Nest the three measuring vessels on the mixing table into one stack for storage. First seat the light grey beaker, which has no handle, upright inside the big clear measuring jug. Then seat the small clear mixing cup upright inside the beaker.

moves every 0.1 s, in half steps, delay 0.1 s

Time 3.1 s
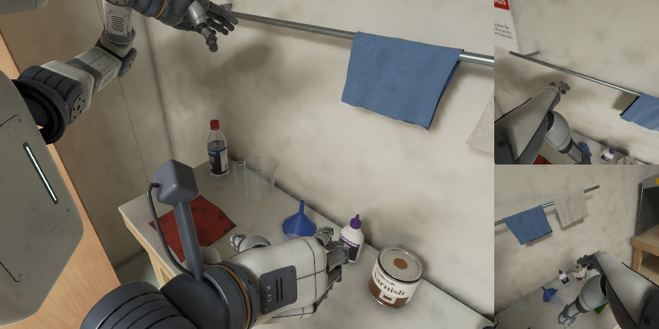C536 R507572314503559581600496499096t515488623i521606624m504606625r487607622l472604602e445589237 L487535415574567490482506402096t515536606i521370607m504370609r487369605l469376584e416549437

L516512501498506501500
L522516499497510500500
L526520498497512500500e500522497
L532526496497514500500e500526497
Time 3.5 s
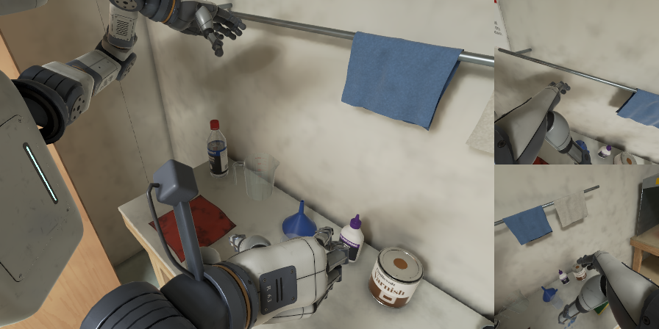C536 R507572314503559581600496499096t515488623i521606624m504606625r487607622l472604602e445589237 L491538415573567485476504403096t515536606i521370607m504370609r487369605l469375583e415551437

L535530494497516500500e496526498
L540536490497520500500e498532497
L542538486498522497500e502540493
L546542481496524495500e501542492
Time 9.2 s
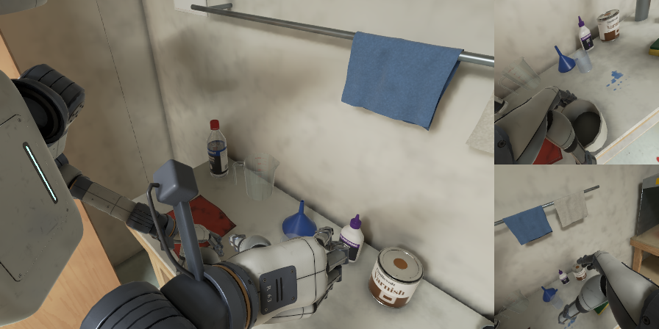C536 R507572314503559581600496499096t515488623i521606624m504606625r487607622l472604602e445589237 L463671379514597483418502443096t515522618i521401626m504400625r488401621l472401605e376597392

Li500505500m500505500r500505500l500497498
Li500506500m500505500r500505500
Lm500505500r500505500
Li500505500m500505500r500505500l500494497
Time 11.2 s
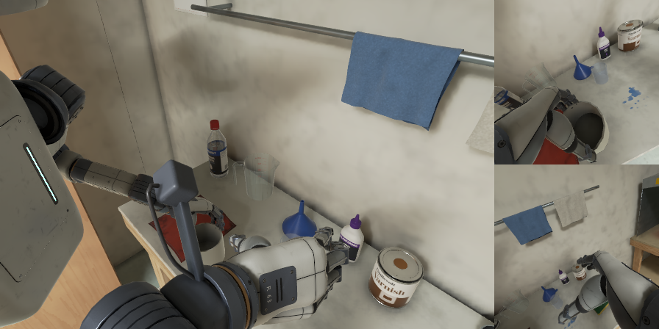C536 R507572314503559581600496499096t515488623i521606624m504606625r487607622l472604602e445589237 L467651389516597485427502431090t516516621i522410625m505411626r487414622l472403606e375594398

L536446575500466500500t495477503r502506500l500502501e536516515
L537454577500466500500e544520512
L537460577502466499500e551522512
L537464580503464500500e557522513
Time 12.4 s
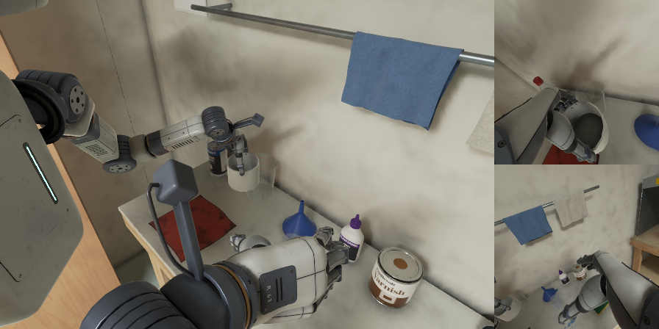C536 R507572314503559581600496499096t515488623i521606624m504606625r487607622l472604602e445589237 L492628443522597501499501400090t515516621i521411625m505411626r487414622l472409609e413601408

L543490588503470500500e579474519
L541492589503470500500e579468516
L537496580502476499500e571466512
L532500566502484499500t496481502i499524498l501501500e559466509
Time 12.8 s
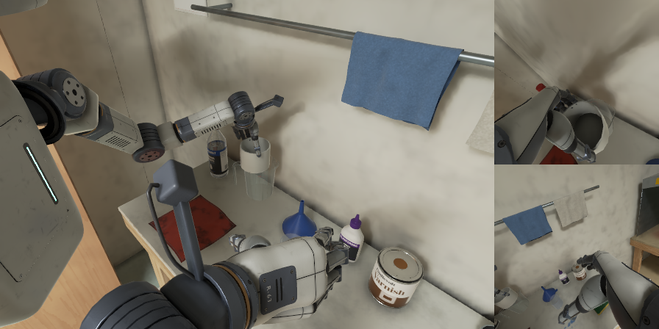C536 R507572314503559580600496499096t515488623i521606624m504606625r487607622l472604602e445589237 L501626463521598506522501402090t515516621i521410625m505411626r487414622l472410609e430596412

L523504545503490500500
L513506525
L507504512502500499500l500501500
hold
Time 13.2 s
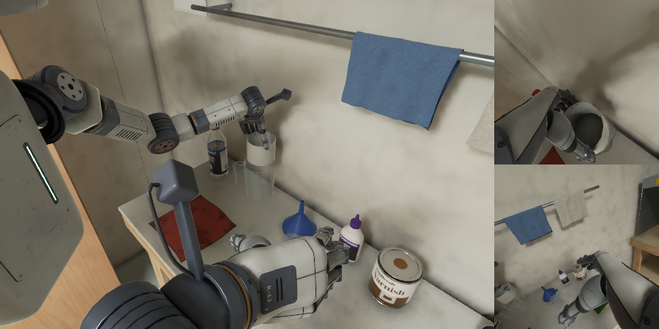C536 R507572314503559581600496499096t515488623i521606624m504606625r487607622l472604602e445589237 L505627471521598507528501404090t515516621i521410625m505411626r487414622l473412609e440590413

L500500500502500499500
Lt496482502l500502500
hold
hold
L498506504497500500500
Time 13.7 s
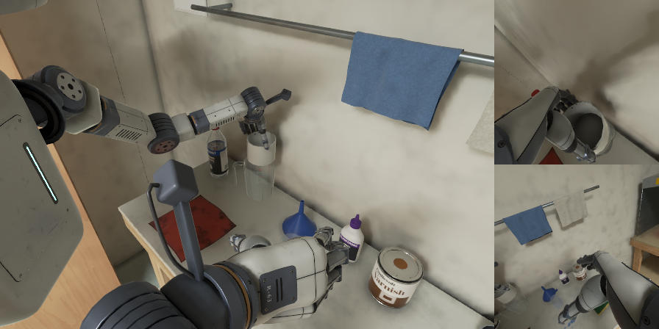C536 R507572314503559581600496499096t515488623i521606624m504606625r487607622l472604602e445589237 L505628472521597508528502404090t515516621i521410625m505411626r487414622l473414609e440590413

L496512508r502506500l500501500
L497516510497500500500
L497522510496500501500
L498528507
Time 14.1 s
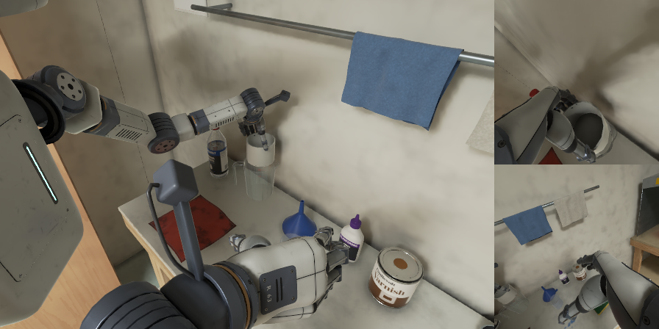C536 R507572314503559581600496499096t515488623i521606624m504606625r487607622l472604602e445589237 L505630473521597506528500404090t515516621i521410625m505411626r487413622l473415609e440590414

L500530503499500498500
L500536500
L499540498
L499542498
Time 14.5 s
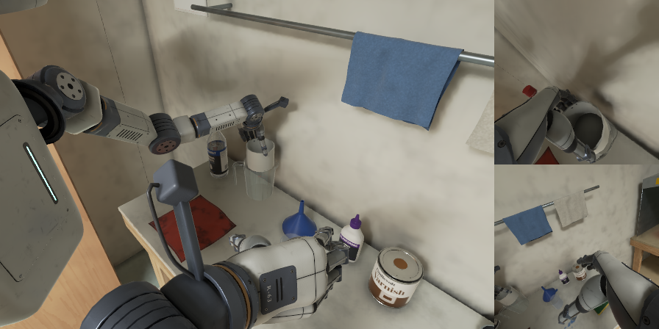C536 R507572314503559581600496499096t515488623i521606624m504606625r487607622l472604602e445589237 L504637474522598505528498404090t515516621i521410625m505411626r487413622l473416609e441590413

L500538500
L500530500
L499524498
L500520500
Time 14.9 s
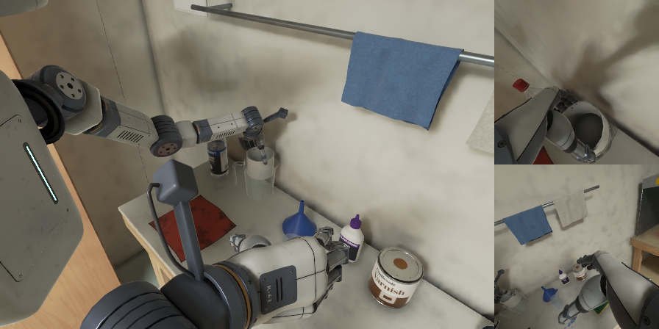C536 R507572314503559581600496499096t515488623i521606624m504606625r487607622l472604602e445589237 L504645474522598505528498404090t515516621i521410625m505411626r487413622l473416609e443591411

L500514500
L500508500
L500506500
hold
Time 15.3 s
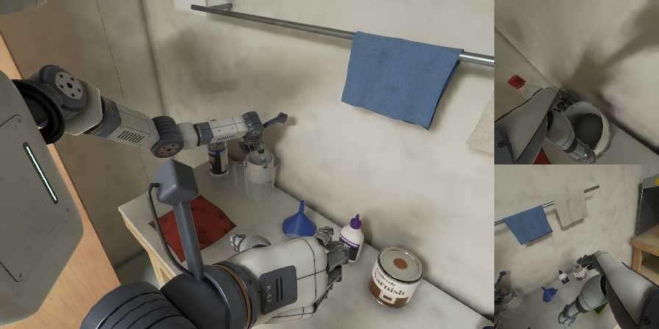C536 R507572314503559581600496499096t515488623i521606624m504606625r487607622l472604602e445589237 L504649474522598505528498404090t515516621i521410625m505411626r487413622l473416609e443591410

Lt497482503m499513499l500501500
L500500500
hold
Lt498487503i499518500m500510499r502504500
Lt499495501i499506500m500503500r501501500
L500498500t500501499i500499500m500499500r500499500l500498500
L500496500t500503498i500496500m500496500r500496500l500497500
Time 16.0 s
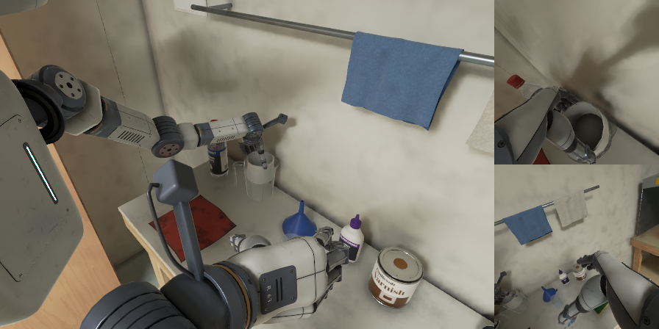C536 R507572314503559581600496499096t515488623i521606624m504606625r487607622l472604602e445589237 L504649474522598505528498404091t515517621i521411625m504411626r488414622l473417609e444591410

L500496500t500505497i500495500m500495500r500495500l500494500
L500494500t500509494i500478495m500478496r500474496l500484494
L500490500t499506496i500481495r500478497l500480491
L500480497t500499500r500483496
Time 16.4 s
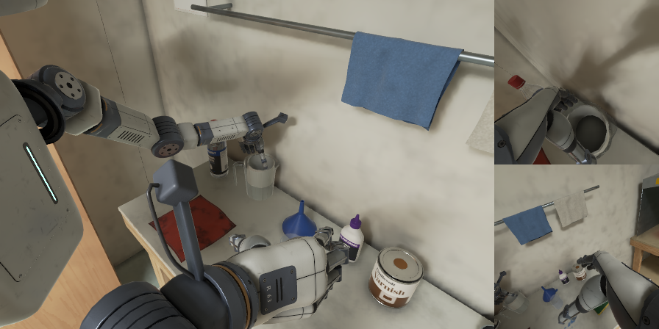C536 R507572314503559581600496499096t515488623i521606624m504606625r487607622l472604602e445589237 L504648474522598505528498404096t515523618i521401625m504402626r487404622l473408608e443591411

L501472492t502493504l500491495
L506460478t500493504l499495497
L510452460502502496500t501495502
L517452435501504492500t501499500
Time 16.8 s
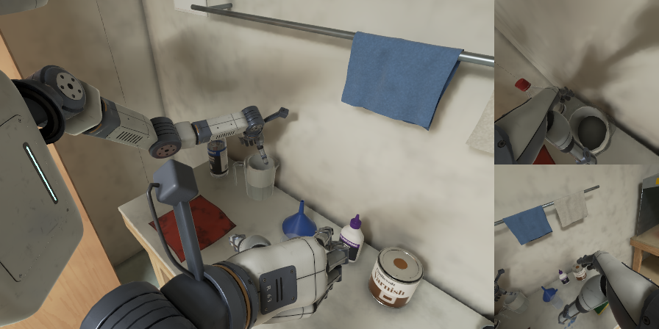C536 R507572314503559581600496499096t515488623i521606624m504606625r487607622l472604602e445589237 L505642472522597505528499404096t516520619i521388620m504388622r487387618l472392600e441592411

L521456417503506490500t499500500e475526483
L524468408503506488500t499500500e481526477
L525480402503506488500e486528468
L525490399503508488500e490528463
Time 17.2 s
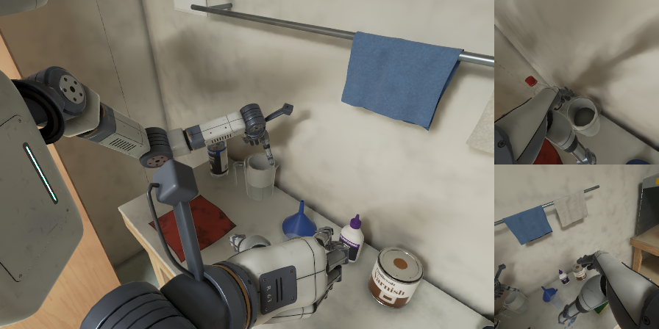C536 R507572314503559581600496499096t515488623i521606624m504606625r487607622l472604602e445589237 L509632455530595507524499403096t515519619i521388620m504388622r487387618l472391599e436598407

L527496398502508486500e490528460
L525504399503508483500e492526459
L525512402504508485500
L525520402504508485500
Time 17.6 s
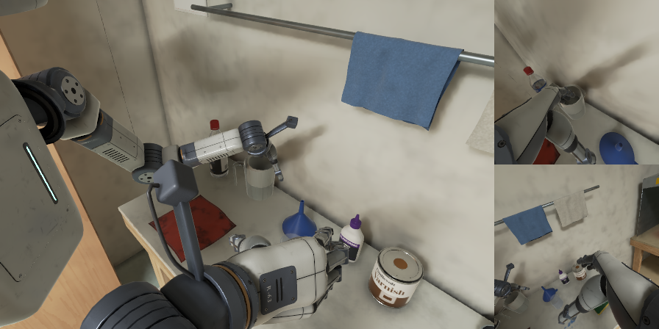C536 R507572314503559581600496499096t515488623i521606624m504606625r487607622l472604602e445589237 L515631433540591508519500402096t515518620i521388620m504388622r487387618l472391599e434604398

L524526405501508484500
L522536409501508484500
L521546410502508486500e492514459
L521556417503508488500e497510465
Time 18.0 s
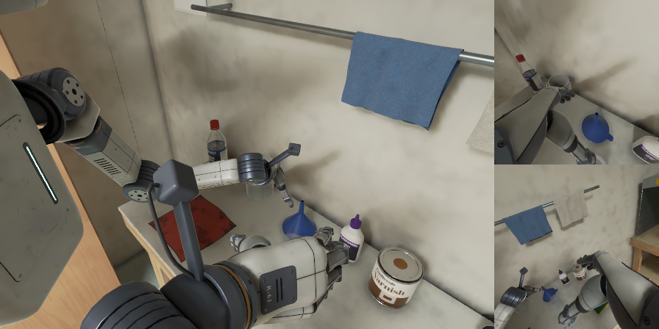C536 R507572314503559581600496499096t515488623i521606624m504606625r487607622l472604602e445589237 L521637411551586507513500401096t515518620i521388620m504388622r487387618l472391599e433608387

L518564424502506486500e502504479
L513568443500504490500e503502488
L507564465500504493500e506500495
L504546482499504496500e507498502
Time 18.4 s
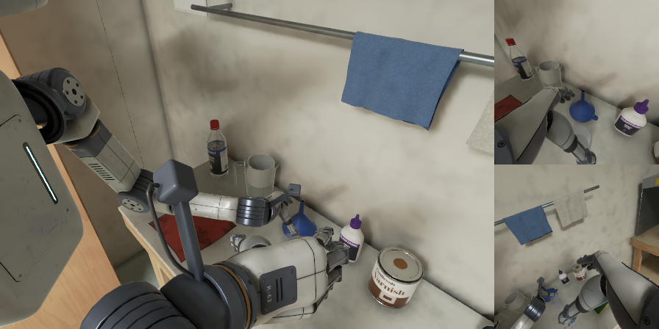C536 R507572314503559581600496499096t515488623i521606624m504606625r487607622l472604602e445589237 L526650395559581506509501400096t515518620i521388620m504388622r487387618l472391599e433610382

L502530496e505496506
L500516500500500500500e502498503
hold
hold
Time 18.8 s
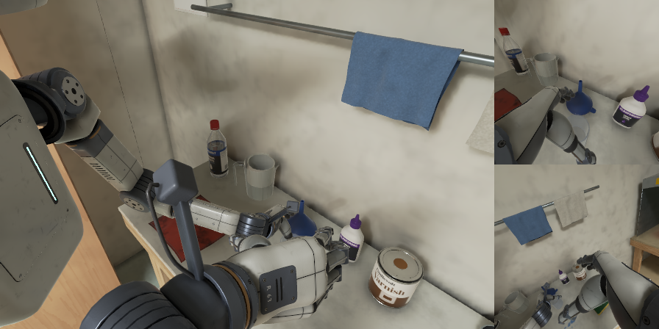C536 R507572314503559581600496499096t515488623i521606624m504606625r487607622l472604602e445589237 L526658393560579506508501400096t515518620i521388620m504388622r487387618l472391599e434609382

hold
Lt500500501i499501501m500507501r500502501
Lt500498502i497503502m500531498r500519502l501507504
Lt500495503i495505503m501560476r501557489l502535508
Lt500494503i495506503m502557459r502566463l506564488
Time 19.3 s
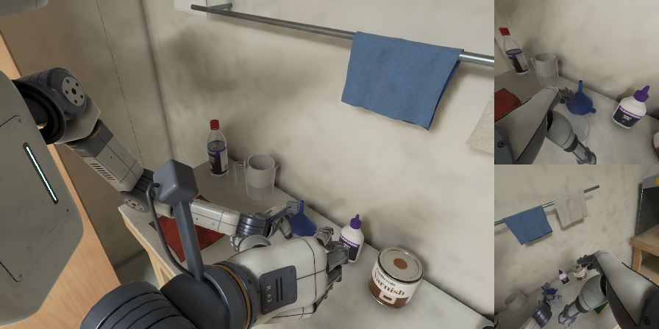C536 R507572314503559581600496499096t515488623i521606624m504606625r487607622l472604602e445589237 L526658393560580506508501400096t515518620i520389621m504398623r487392619l472392600e434609382

Li498504502m500535458r502549449l506559462
Li498502501m501511475r502518460l505532456
Li499500500l501506471
Lm500501496l500500489
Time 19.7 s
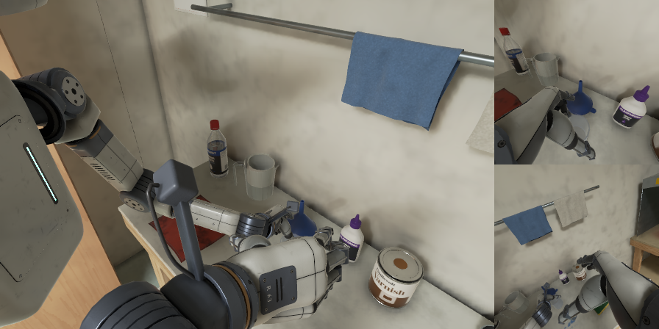C536 R507572314503559581600496499096t515488623i521606624m504606625r487607622l472604602e445589237 L526658393560580506508501400072t515512623i516394624m506456578r490460572l479461572e434609382

L500504500r500500498l500500496
L496516505
L493530508l501500499
L493542508
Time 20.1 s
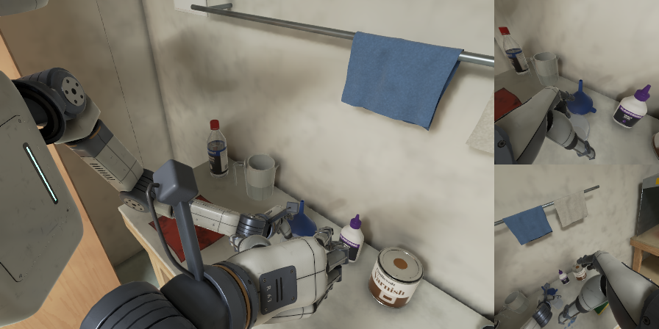C536 R507572314503559581600496499096t515488623i521606624m504606625r487607622l472604602e445589237 L526659393560580506508501400071t515512623i515395624m506457574r490460566l478461561e434609382

L495546504l500500499
L498538501
L498528501
L500514500
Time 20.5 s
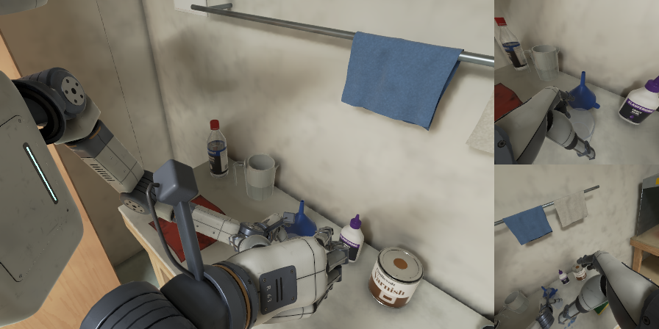C536 R507572314503559581600496499096t515488623i521606624m504606625r487607622l472604602e445589237 L525668395560579506508501400071t515512623i515395624m506457574r490460566l479461560e435609380

hold
L500500500
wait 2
Lt500491501i500504501
hold
Lt500492501i500505501
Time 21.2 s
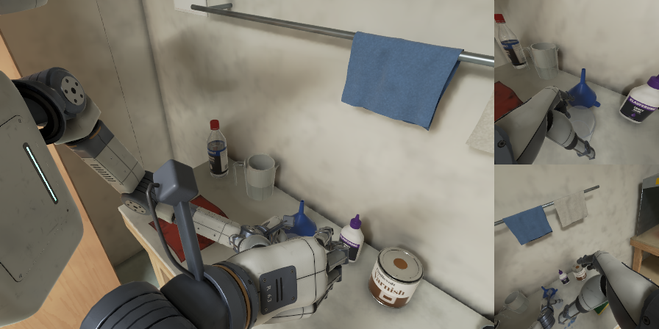C536 R507572314503559581600496499096t515488623i521606624m504606625r487607622l472604602e445589237 L525670395560580506508501400069t515510624i515396624m506457574r490460566l478461560e436609380

Lt500494500i500507500
Lt500494500i500507500
Lt500495500i500506500
Lt500494500i500507500
Lt500494500i500507500
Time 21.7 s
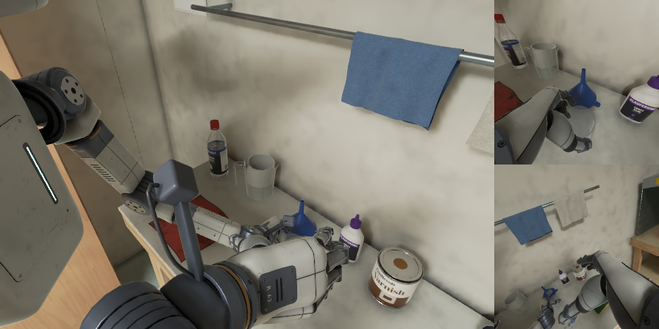C536 R507572314503559581600496499096t515488623i521606624m504606625r487607622l472604602e445589237 L525670395560580506508501400051t515498624i515407625m506457574r490460566l478461560e436609380

Lt500494500i500506500
Lt500495500i500506500
hold
Lt500489500i500512500m500500497r500499498l501500498
Lt501482499i501518499r500500497
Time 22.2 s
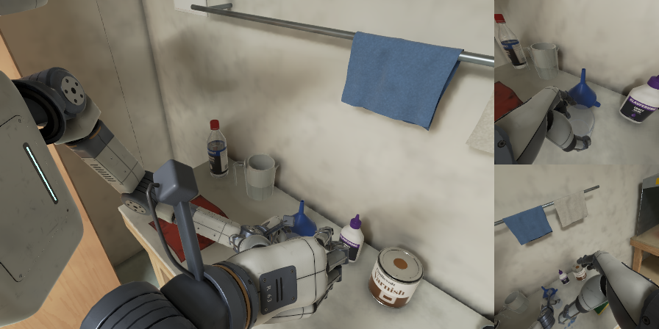C536 R507572314503559581600496499096t515488623i521606624m504606625r487607622l472604602e445589237 L525670395560580506508501400044t515494624i515413625m506457574r490460566l478461560e436609380

Lt501481499i501518499m501500497r500500497l501499497
L500492500t501480499i501519499m501500497r500500497
L500480500m500500497r500500497l501500497
L498462504500498500500m500500497r500500497l500500498
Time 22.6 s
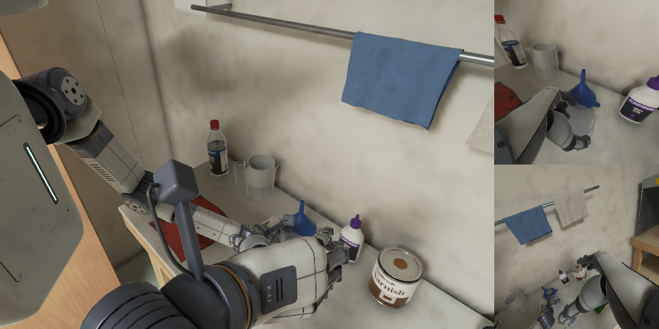C536 R507572314503559581600496499096t515488623i521606624m504606625r487607622l472604602e445589237 L525669395560580506508501400042t515493624i515414625m507457570r490460562l479460556e436609380

L497440510500496500500m500500497r500500497l500500498
L495424521500492500500m500500497r500499497l500500498e489498526
L492414533500486500500
L490410547500482500500m500500497r500499498l500499498
